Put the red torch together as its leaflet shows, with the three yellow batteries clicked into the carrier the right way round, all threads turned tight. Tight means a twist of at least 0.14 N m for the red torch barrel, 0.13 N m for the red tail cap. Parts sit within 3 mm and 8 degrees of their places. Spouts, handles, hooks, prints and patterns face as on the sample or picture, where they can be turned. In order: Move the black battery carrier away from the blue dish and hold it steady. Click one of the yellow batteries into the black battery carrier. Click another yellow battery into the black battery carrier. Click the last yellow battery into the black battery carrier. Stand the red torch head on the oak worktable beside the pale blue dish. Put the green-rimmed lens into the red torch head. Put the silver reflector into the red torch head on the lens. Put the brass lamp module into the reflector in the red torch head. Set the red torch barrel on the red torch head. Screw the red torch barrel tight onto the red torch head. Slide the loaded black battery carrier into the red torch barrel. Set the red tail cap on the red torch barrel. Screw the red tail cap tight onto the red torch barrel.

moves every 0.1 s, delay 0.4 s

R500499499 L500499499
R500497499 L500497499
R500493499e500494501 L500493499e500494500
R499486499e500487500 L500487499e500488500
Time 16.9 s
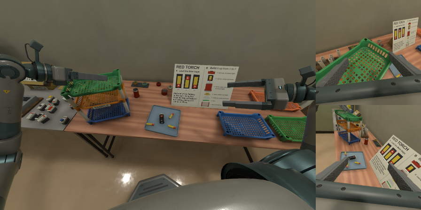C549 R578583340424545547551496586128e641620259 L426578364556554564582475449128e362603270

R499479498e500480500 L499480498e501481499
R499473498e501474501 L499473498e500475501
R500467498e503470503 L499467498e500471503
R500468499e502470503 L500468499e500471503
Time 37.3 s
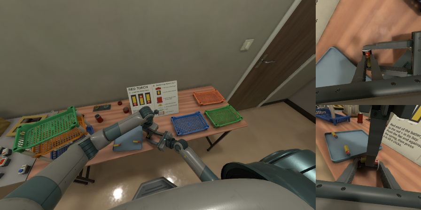C549 R484691340423545546551500586062e585656240 L485688338500600500585500448023e415627291

L501488502499500500500e498486513
L501486502498500501500e498482516
L501490501
hold
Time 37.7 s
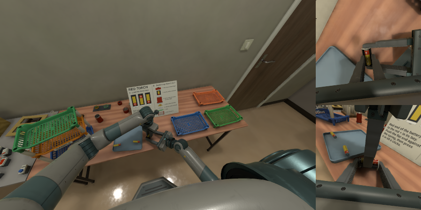C549 R484691340424545546552500586062e585656240 L485687338500600500585500448020e415627291

L500498499
hold
L499499499500500500480
hold
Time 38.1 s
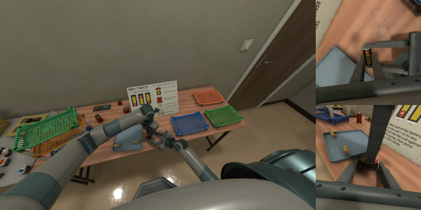C549 R484691340424545546552500586062e585656239 L486684339499600498585500448020e415623295

L500499499
hold
hold
L500503499
L499507499
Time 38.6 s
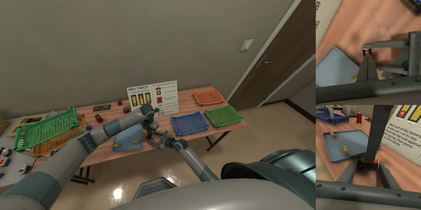C549 R484691340424545546552500586062e585656239 L486684339499600498585500448000e415623295

L499511499
L499512499
L500513499
L500513499
hold
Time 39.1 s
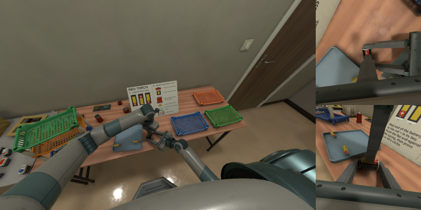C549 R484691340424545546552500586062e585656239 L486686339499600498585500448000e415623295

R499499499
hold
hold
L500502499
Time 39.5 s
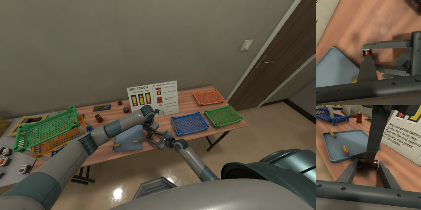C549 R484691341424545546552500585062e585656241 L486687340499600499585500448000e415624296

L499491499500501499500
L495482496500507499500
L488474493500517499500
L475480487500532499500
R500497498501499499500 L464490482500545499528
R500488499504498497500 L456500479500553499500
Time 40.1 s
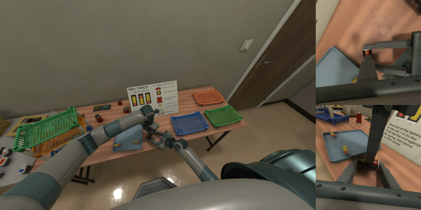C549 R484691340424545546552500586062e585656240 L485686339499600498585500447000e414623295

R499477499509494494500 L456506478500555499500
R499470500520488487500 L462509481500548500500
R500469499531481480500 L470510485500538500500
R501476500539476475500 L481508490500526500500
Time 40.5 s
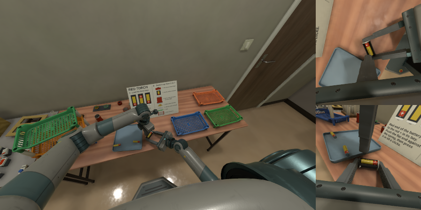C549 R484691340424545546551499586062e585656240 L477680335499600499558500419024e400616295

R501484499542472472500 L489506493500516500500
R500491499544471471500e533487541 L494503496500508500500
R500495499544471471500e524490532
R500498499544470471500e514493521
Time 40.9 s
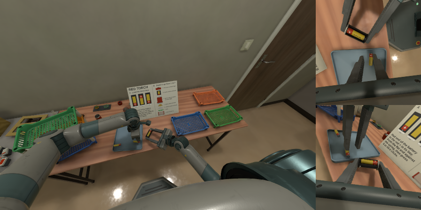C549 R484682340424546546535469588062e592655246 L464684329499600500508500400028e388611291

R500498499544470471500e504497512
R500499499544470471500e501499509
R500499499544470471500e501499509
R500500499543469471500e502498510
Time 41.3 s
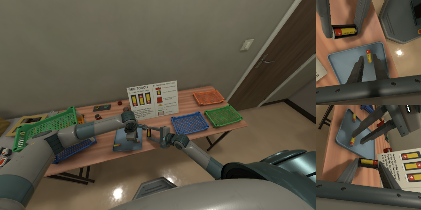C549 R484678340425548545489423563062e601651256 L462685328500600500497500400028e386610290

R500501499543469471500e501498509
R499502499543468471500e507494518
R499503499543468471500
R500507500543468471500
